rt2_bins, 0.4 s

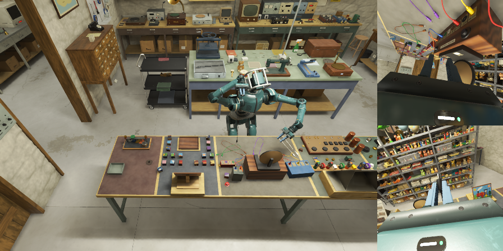R 330 -298 1494, 94 -34 -10, -34 -94 0, 11. L 551 62 1057, 8 -75 -65, 99 11 0, 31. Base. Camera 1551 -1059 2500, -69 16 -71, 25 97 -2

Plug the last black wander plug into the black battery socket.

0 128 128 128 128 128 128 255 128 128 128 128 128 128 182 128 128 128
